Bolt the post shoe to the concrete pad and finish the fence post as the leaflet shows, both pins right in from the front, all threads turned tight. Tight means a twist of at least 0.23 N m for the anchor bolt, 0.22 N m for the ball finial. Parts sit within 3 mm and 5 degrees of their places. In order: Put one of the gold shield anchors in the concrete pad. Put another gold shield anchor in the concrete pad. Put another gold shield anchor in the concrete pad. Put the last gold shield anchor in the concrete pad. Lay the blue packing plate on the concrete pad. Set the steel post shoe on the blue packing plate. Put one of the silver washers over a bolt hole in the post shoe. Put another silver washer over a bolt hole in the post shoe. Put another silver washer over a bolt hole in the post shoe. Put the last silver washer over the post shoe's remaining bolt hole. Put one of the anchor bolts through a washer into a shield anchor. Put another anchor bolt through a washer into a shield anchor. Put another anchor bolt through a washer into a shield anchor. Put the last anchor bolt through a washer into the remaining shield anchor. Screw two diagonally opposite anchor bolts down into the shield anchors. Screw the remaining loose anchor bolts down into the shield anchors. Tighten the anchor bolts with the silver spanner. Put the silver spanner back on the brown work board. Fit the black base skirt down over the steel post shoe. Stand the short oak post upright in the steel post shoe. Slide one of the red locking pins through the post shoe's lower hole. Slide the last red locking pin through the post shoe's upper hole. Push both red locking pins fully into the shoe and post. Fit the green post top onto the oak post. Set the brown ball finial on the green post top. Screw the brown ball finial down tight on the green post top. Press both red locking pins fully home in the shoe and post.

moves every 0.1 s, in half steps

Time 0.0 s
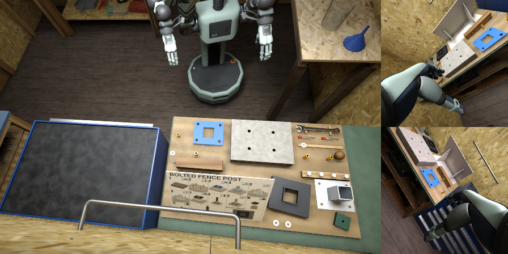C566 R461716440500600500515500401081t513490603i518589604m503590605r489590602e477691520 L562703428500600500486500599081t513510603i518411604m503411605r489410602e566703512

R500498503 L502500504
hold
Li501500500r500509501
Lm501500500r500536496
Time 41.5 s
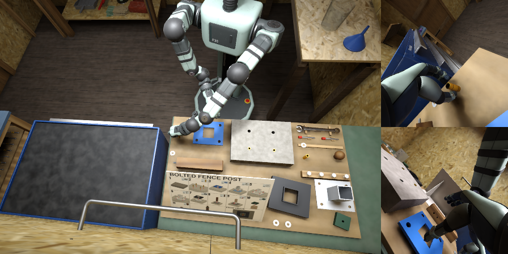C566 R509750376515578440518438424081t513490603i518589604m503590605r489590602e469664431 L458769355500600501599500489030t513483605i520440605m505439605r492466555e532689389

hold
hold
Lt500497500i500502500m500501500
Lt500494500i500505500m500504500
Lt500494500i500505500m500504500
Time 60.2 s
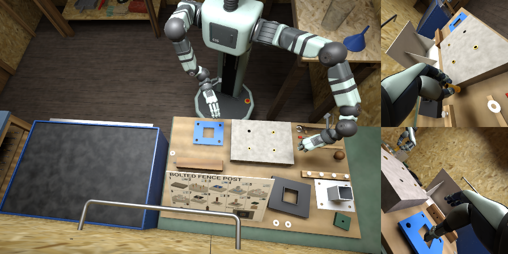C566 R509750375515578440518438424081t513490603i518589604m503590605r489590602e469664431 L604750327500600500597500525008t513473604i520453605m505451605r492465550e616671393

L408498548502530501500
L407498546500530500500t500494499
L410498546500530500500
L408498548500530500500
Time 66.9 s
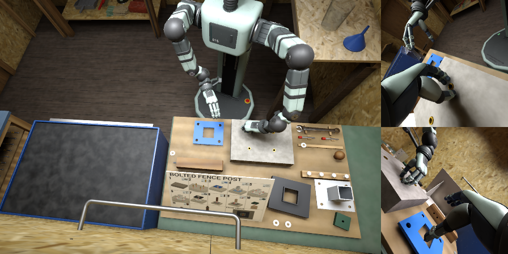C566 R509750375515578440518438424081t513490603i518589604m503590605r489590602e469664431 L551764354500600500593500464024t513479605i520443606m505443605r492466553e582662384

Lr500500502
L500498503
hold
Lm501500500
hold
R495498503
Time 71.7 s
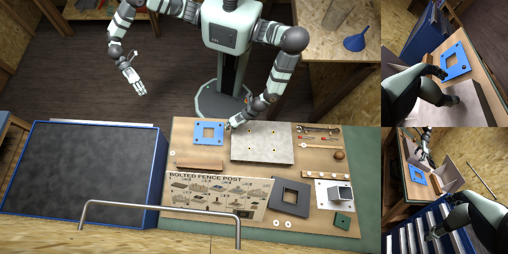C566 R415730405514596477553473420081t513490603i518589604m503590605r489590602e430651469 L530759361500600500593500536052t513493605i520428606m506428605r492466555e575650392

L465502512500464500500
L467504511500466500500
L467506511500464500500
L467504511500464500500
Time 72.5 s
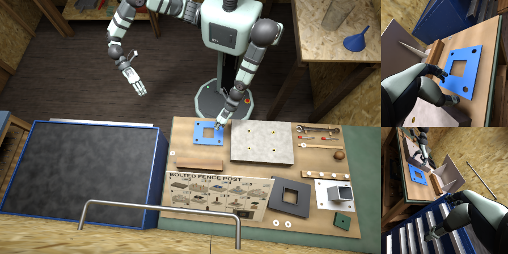C566 R415730405514596477553473420081t513490603i518589604m503590605r489590602e430651469 L515761365500600500561500580052t513493605i520428606m506428605r492466555e549648401

L467504511500464500500
L467504511500462500500e442512527
L468504512500462500500e459516514
L470504511499464502500e467520508
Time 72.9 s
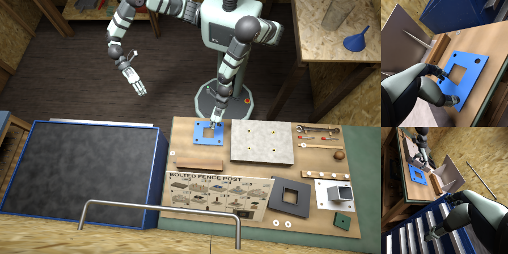C566 R415730405514596477553473420081t513490603i518589604m503590605r489590602e430651469 L507763368500600501536499593052t513493605i520428606m506428605r492466555e537650407

L470502511497466500500e470522504
L470504511498466499500e473526498
L479514509500476500500e481530486
L490522505500488500500e491532477
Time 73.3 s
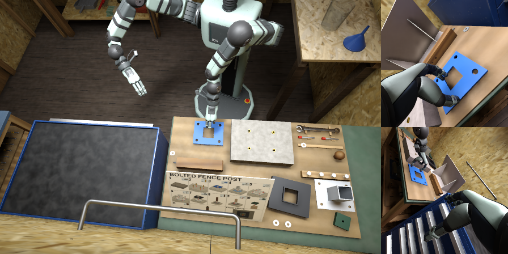C566 R415730405514596477553473420081t513490603i518589604m503590605r489590602e430651469 L500764370500600500514500599052t513493605i520428606m506428605r492466555e532655407

L499514502500494500500e497522482
L503504500
hold
hold
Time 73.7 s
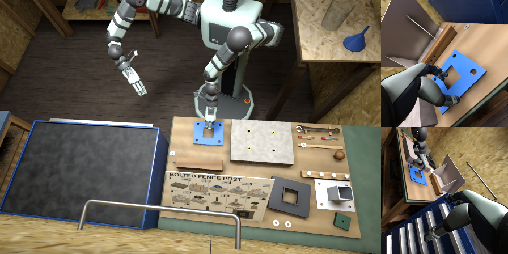C566 R415730405514596477553473420081t513490603i518589604m503590605r489590602e430651469 L500766370500600500511500599052t513493605i520428606m506428605r492466555e532658405

hold
L502500501
hold
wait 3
L504498501
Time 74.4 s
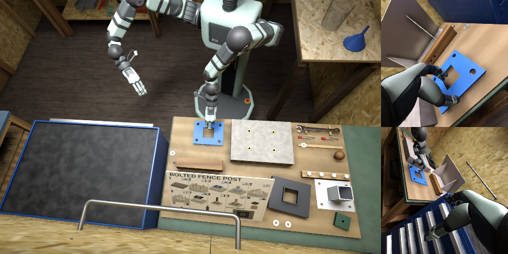C566 R415730405514596477553473420081t513490603i518589604m503590605r489590602e430651469 L500766370501600500511500599052t513493605i520428606m506428605r492466555e531658405

L506498500
hold
L503500500
hold
hold
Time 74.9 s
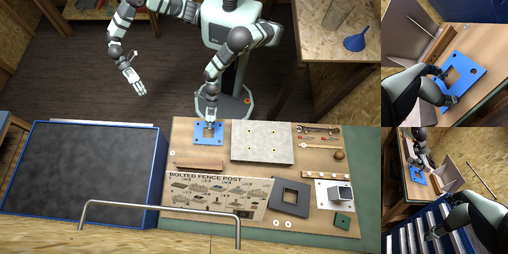C566 R415730405514596477553473420081t513490603i518589604m503590605r489590602e430651469 L500766370501600500511500599052t513493605i520428606m506428605r492466555e532658405

L503512500499500502500e502516483
L504526501e503532469
L504530501500500503500
L503528500
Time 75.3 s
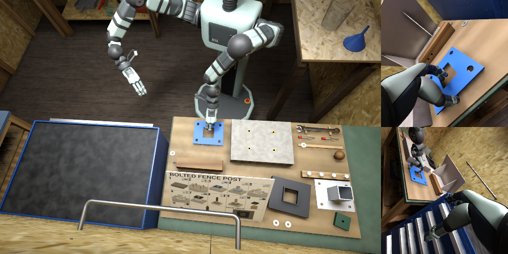C566 R415730405514596477553473420081t513490603i518589604m503590605r489590602e430651469 L500772370499600500511500599052t513493605i520428606m506428605r492466555e532662400

L502524501
L500518503
L502510501
hold
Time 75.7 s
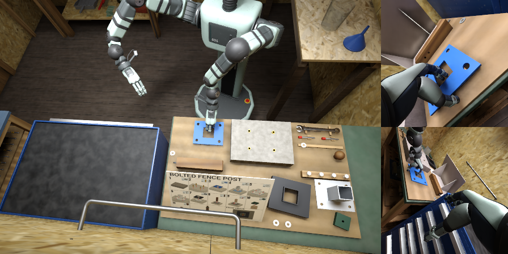C566 R415730405514596477553473420081t513490603i518589604m503590605r489590602e430651469 L500776370499600500511500599052t513493605i520428606m506428605r492466555e530666399

hold
Lt500498500i500501500m500502500
Lt500494500i500504500m500505500
Lt500491500i500507500m500509500
Lt500489500i500510500m500510500
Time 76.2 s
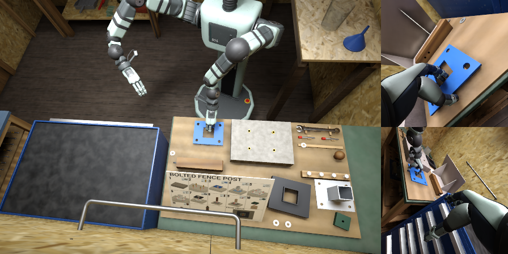C566 R415730405514596477553473420081t513490603i518589604m503590605r489590602e430651469 L500776370499600500511500599042t513488605i520432606m506433606r492466555e530666399

Lt500489500i500511500m500511500
Lt500502500i500506500m500503500
Lt500497499i499502499m499502499
Lt501490498i499503499m499504498r500500498
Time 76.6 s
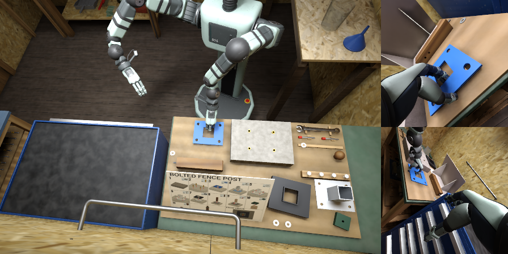C566 R415730405514596477553473420081t513490603i518589604m503590605r489590602e430651469 L500775370499600500511500599035t512486605i520439606m506439606r492466555e530666399

Lt501483497i499505499m499506498
Lt501484497i500506499r500500497
Lt501484497i500508499m500508498
Li499508498r500500498
Lr500500498
Lr500500498
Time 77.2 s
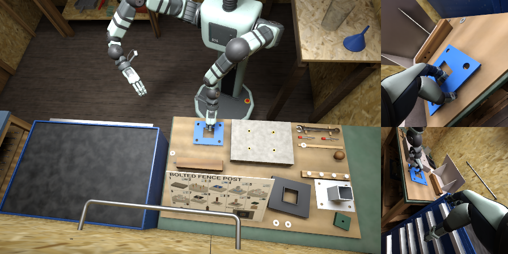C566 R415730405514596477553473420081t513490603i518589604m503590605r489590602e430651469 L500776370499600500511500599032t513484605i520439605m505439606r492466552e530666399

hold
L503496503r500500498
L503478503
L503458500
L503442500r500499498
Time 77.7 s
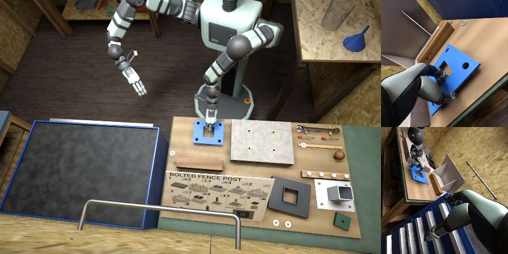C566 R415730405514596477553473420081t513490603i518589604m503590605r489590602e430651469 L500771370499600500511500599032t513484605i520439605m505439606r492466549e532662400

L507436501
L532438493
L561446484503500500500
L585466478r500499500
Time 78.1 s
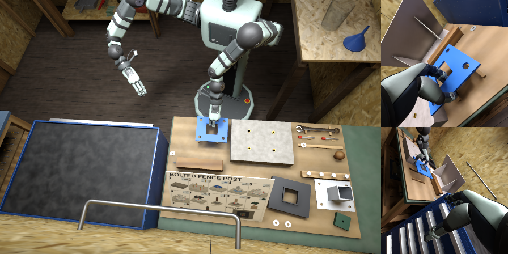C566 R415730405514596477553473420081t513490603i518589604m503590605r489590602e430651469 L507758368499600501511499599032t512484605i520439605m505439606r492465547e543651402

L596486477503500500500
L600496476
L602498477501500498500
L602498477501500498500
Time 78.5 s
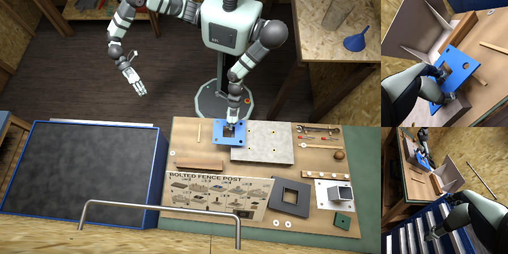C566 R415730405514596477553473420081t513490603i518589604m503590605r489590602e430651469 L528757362500600502511498599032t512484605i520439605m505439606r492464547e561647397

L599498477e607504484
L600498476503500500500e614508490
L603498475
L599498477
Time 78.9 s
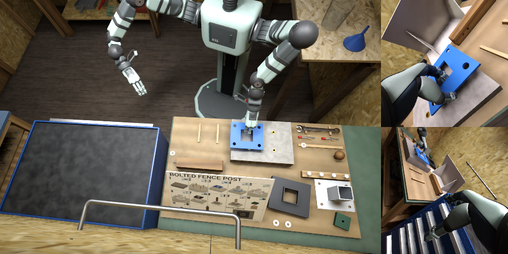C566 R415730405514596477553473420081t513490603i518589604m503590605r489590602e430651469 L550756356500600504511496599032t512484605i520439605m505439606r492464547e586648395

L591500481501500498500
L568504485
L545510491
L522518496
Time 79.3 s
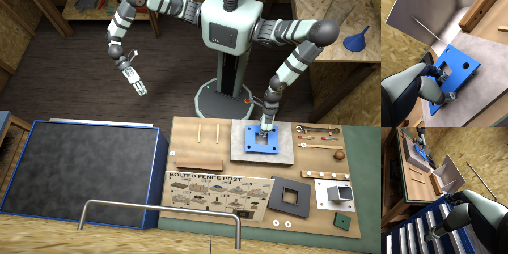C566 R415730405514596477553473420081t513490603i518589604m503590605r489590602e430651469 L565758353500600505511495599032t512484605i520439605m505439606r492464547e602651398

L507524498
L502516501
hold
hold
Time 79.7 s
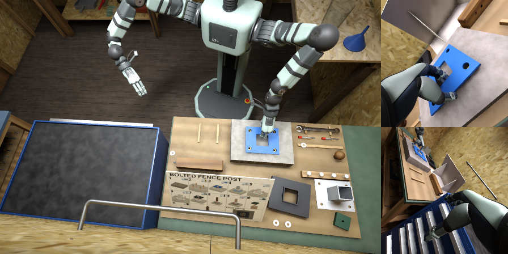C566 R415730405514596477553473420081t513490603i518589604m503590605r489590602e430651469 L566762352501600505511495599032t512484605i520439605m505439606r492464547e602654396

hold
hold
hold
L500498500
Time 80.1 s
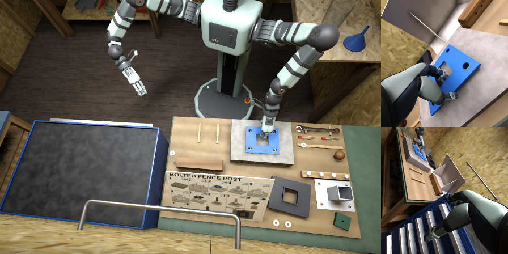C566 R415730405514596477553473420081t513490603i518589604m503590605r489590602e430651469 L566762352501600505511495599032t512484605i520439605m505439606r492464547e602653396

hold
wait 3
Lt500484496i500507499m500508497
L500498503
hold
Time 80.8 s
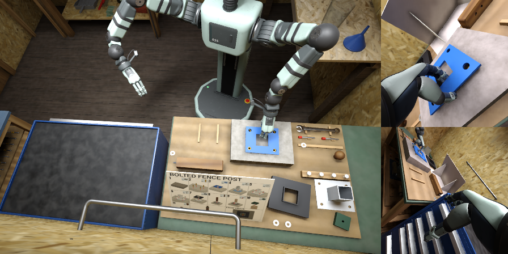C566 R415730405514596477553473420081t513490603i518589604m503590605r489590602e430651469 L566762352501600505511495599032t512483604i520439605m506439606r492464547e602653396

L499498502
hold
hold
L500500503500498503500
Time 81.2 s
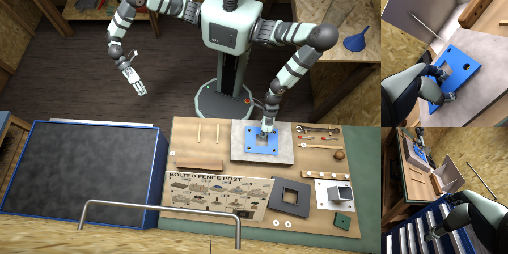C566 R415730405514596477553473420081t513490603i518589604m503590605r489590602e430651469 L566762352501600505511495599032t511483604i520439606m506438606r492464547e601653395

L500500503500496503500
L500502503500496500500
L500504503t502485497
L502504501
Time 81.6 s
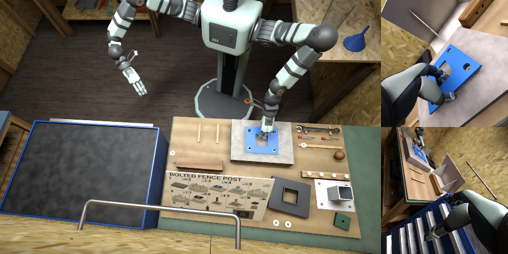C566 R415730405514596477553473420081t513490603i518589604m503590605r489590602e430651469 L566762352500600505509495599032t511483604i520439606m506438605r492464547e601654395

L502502504
L502500507
hold
L500498506
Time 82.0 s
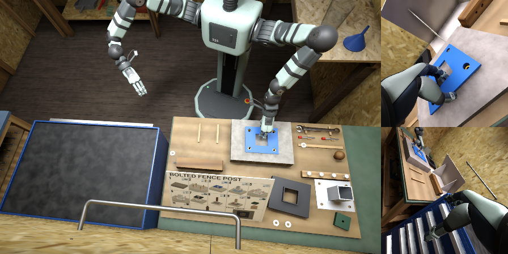C566 R415730405514596477553473420081t513490603i518589604m503590605r489590602e430651469 L566763353500600505509495599032t512483604i520439606m506439605r492464547e601654395

L503498505
L502498504
L500500506
L500500503499500502500
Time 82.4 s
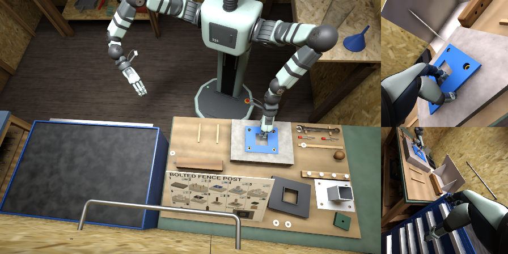C566 R415730405514596477553473420081t513490603i518589604m503590605r489590602e430651469 L566763353500600505509495599032t512483604i520439606m506438605r492464547e601654395

L500502500497500500500
L500502500494500500500
L500504500494500500500t502488498i499506499m500507498
Lt501496500i500502500m500502500
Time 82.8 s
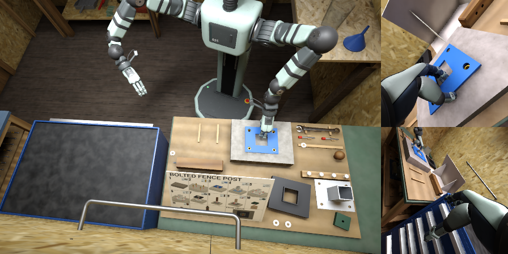C566 R415730405514596477553473420081t513490603i518589604m503590605r489590602e430651469 L566764353499600502509498600032t512483604i520439606m506438605r492464547e601655394

Lt499500500i500499500m500499500
Lt499500500
Lt500500499i500499500m500499500
Li500499500m500498500
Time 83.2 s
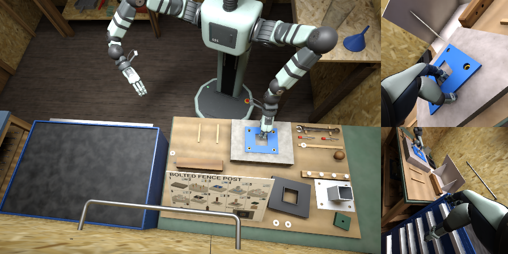C566 R415730405514596477553473420081t513490603i518589604m503590605r489590602e430651469 L566764353499600502509498600035t512486605i520438606m506438605r492464547e601655394

Lt500502500i500496500m500496500
Lt500506500i500492500m500492500r500501502
Li500492499m500492500r500501504
Lt501503500i499494499m499494500r500501504
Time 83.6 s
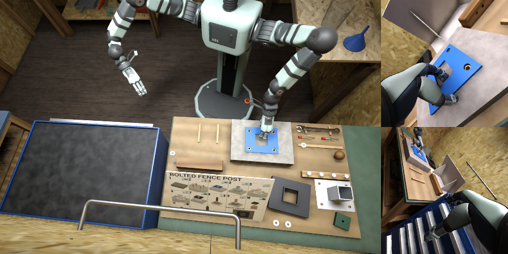C566 R415730405514596477553473420081t513490603i518589604m503590605r489590602e430651469 L566764353499600502509498600046t512490604i520431605m506431605r492465549e601655394

Lt501500500i500499500m499496500r500501505
Li500502500r500501504
Lm500499500r500501503
hold
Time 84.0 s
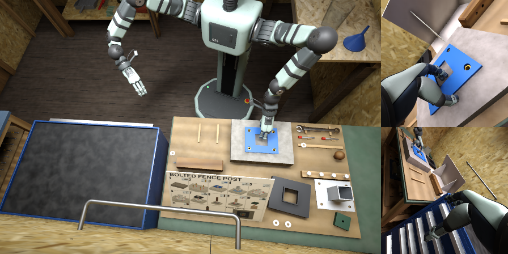C566 R415730405514596477553473420081t513490603i518589604m503590605r489590602e430651469 L566764353499600502509498600048t513490604i520431605m505428605r492466555e601655394

Lm500501500r500500501
hold
Lm500502500
L502496501
L502482501m500503500
L502466501t500502500i500498500m500499500
L502454504497502500500t500503500
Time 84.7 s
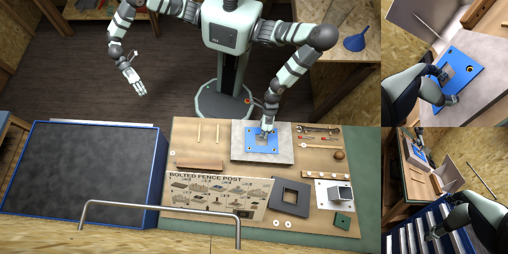C566 R415730405514596477553473420081t513490603i518589604m503590605r489590602e430651469 L566760353499600502509498600047t513490604i520431605m505430605r492466555e602652396

L500452506e512476532
L500474503498502499500
L502498501498502499500
L500506500
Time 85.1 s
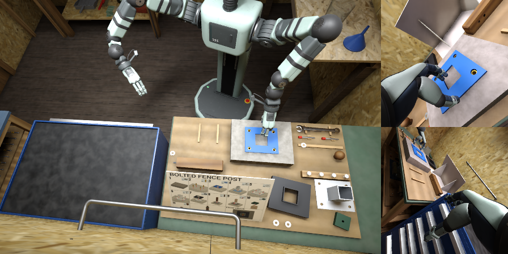C566 R415730405514596477553473420081t513490603i518589604m503590605r489590602e430652469 L566754353500600500511500599051t513493604i520429605m505429605r492466555e603650400

hold
hold
hold
hold
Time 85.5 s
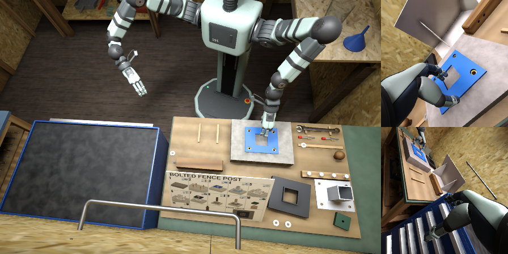C566 R415730405514596477553473420081t513490603i518589604m503590605r489590602e430651469 L566755353500600500511500599051t513493604i520429605m505429605r492466555e603650400

hold
hold
L502512501
L503526503500500503500
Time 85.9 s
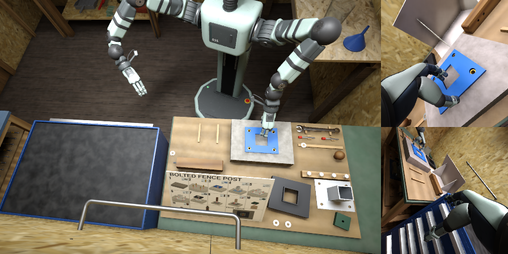C566 R415730405514596477553473420081t513490603i518589604m503590605r489590602e430651469 L566757353500600500511500599051t513493604i520429605m505429605r492466555e603650399

L503530503
L503526503
L502522501
L500520503
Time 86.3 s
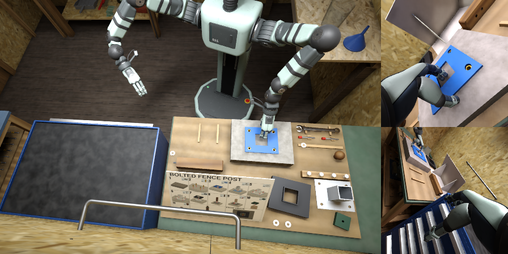C566 R415730405514596477553473420081t513490603i518589604m503590605r489590602e430651469 L566762353499600500511500599051t513493604i520429605m505429605r492466555e604655395

hold
L500502503
hold
Lt500496500i500504500m500503500
Lt500492500i500508500m500507500
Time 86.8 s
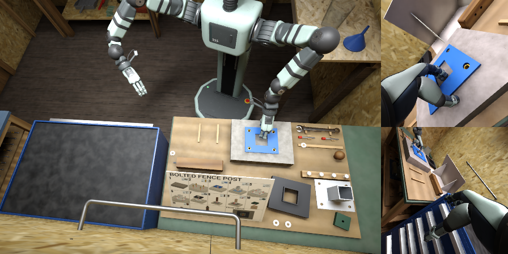C566 R415730405514596477553473420081t513490603i518589604m503590605r489590602e430651469 L566764353499600500511500599048t513491604i520431605m505430605r492466555e603656394

Lt500489500i500511500m500510500
Lt500488500i500511500m500511500
Lt500501500i500499500m500499500
Lt500496499i499500499m500499499r500500499
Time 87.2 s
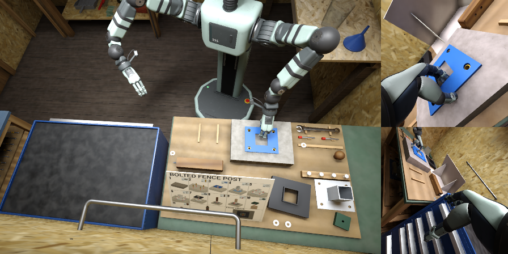C566 R415730405514596477553473420081t513490603i518589604m503590605r489590602e430651469 L566764353499600500511500599036t513486605i520437605m505437605r492466555e603656394

Lt501490498i499503499m500502499r500500497
Lt501488498i499505500m500505499
Li500506499r500500498
Lt501487498i499509499m500507499r500500498
Lr500500498
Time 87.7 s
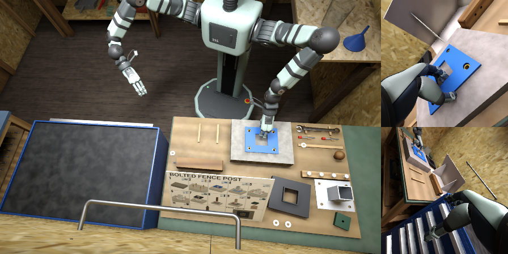C566 R415730405514596477553473420081t513490603i518589604m503590605r489590602e430651469 L566764353499600500511500599032t513483604i520438605m505438605r492466552e603656394

Lm500507498r500500498
Lr500500498
L502488501
L502468501t501486497r500499498
L501464498503502500500
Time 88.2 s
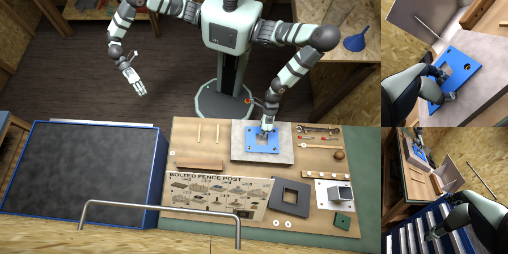C566 R415730405514596477553473420081t513490603i518589604m503590605r489590602e430651469 L566761353499600500511500599032t513483605i519438605m505438605r492466549e604654396

L503476497507502498500
L504496495508500499500
L501516496506500500500r500499499
L500520500
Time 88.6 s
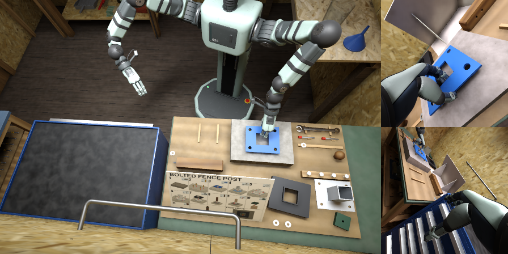C566 R415730405514596477553473420081t513490603i518589604m503590605r489590602e430652469 L566759352499600505511495599032t513483604i519438605m505438605r492465548e603653397

L502508501
hold
hold
hold
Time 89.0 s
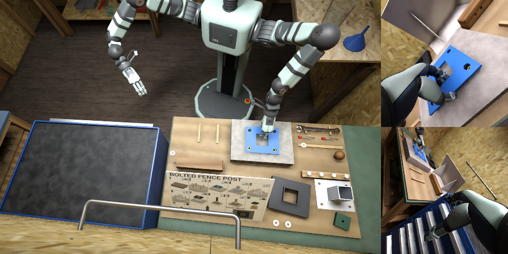C566 R415730405514596477553473420081t513490603i518589604m503590605r489590602e430651469 L566761352500600506512494599032t513483604i519438605m505438605r492464547e603654396

hold
hold
hold
hold
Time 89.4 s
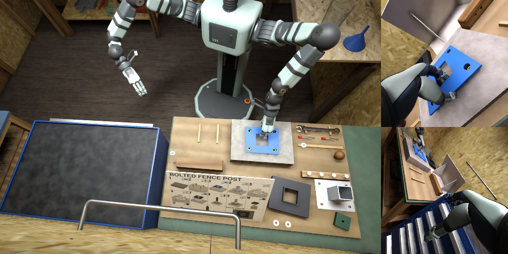C566 R415730405514596477553473420081t513490603i518589604m503590605r489590602e430651469 L566761352500600506512494599032t513483604i519438605m505438605r492464547e603654396

L500500500499500504500
L500502500500498506500
L500504500
L502506501500500503500
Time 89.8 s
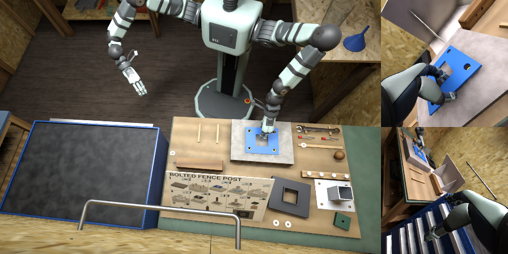C566 R415730405514596477553473420081t513490603i518589604m503590605r489590602e430651469 L566762352497600506511494599032t513483604i519438605m505438605r492464547e604655396

L502504504
hold
L500500506
L499498507
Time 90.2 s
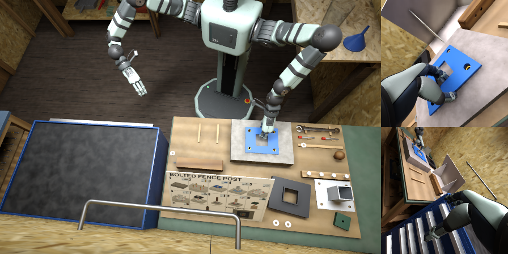C566 R415730405514596477553473420081t513490603i518589604m503590605r489590602e430651469 L566763353496600506511494599032t513483604i519438605m505438605r492464547e605655396

L500498506
L502498504
L502498504
L502498504
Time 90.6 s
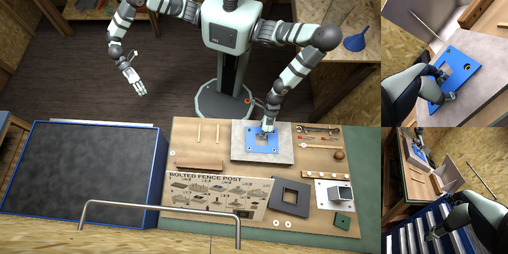C566 R415730405514596477553473420081t513490603i518589604m503590605r489590602e430651469 L566763353496600506511494599032t513483604i519438605m505438605r492464547e605655396

L500500503498500499500
L500502500496500499500
L501502498494500500500t500486497i500508498
L501504498496500502500t500490498i500506499m500505499
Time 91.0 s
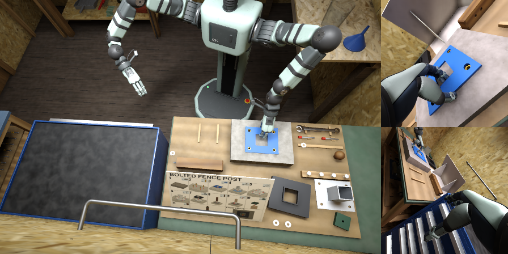C566 R415730405514596477553473420081t513490603i518589604m503590605r489590602e430651469 L566763353496600503511497599032t512483604i520439605m505438605r492464547e605656396

Lt500496500i500502500m500502500
Lt501500500i499499500m500499500
hold
Lt500500499i500499500m500499500
